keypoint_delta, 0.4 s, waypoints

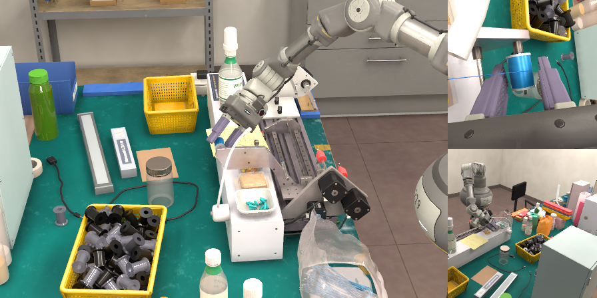R -21 999 1638, -59 61 -52, -69 -72 -6, 38. Camera 1205, 0 53 85, 100 1 0

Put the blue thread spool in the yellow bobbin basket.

R500500505489488500511511502
